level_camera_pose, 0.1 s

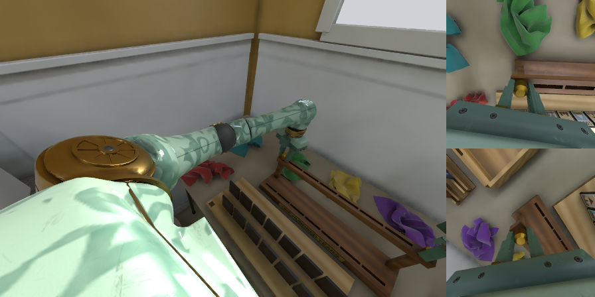R 532 465 106, 0 100 1, -97 0 -23, 26. L 259 469 457, -1 100 0, 46 0 -89, 26. Base. Camera 1406, 0 68 73, 100 0 0
R633616276500600501403500477026 L565617364499600500546500411026 B500500500

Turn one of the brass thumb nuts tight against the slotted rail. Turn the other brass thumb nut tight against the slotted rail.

R633616276500600501404500526000 L565617364500600499498499400000
